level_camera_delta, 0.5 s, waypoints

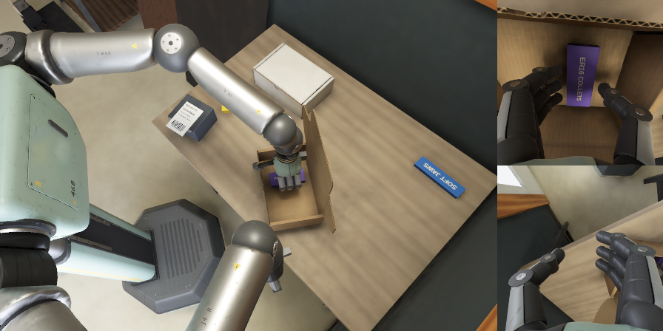R -42 828 85, 0 100 0, -34 0 94, 45, tips 0 -32 144, 23 31 147, 0 31 147, -23 30 147. L 17 919 366, 0 100 1, -14 -1 99, 51, tips 0 35 145, 23 -33 147, 0 -34 147, -23 -33 147. Base. Camera 967, -10 91 40, 99 11 0

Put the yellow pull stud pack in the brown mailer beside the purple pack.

R500500500500500500501t500500500i500500500m500500500r500500499 L461410544499516500499t500499500i500500500m500500500r500500500 B500500500
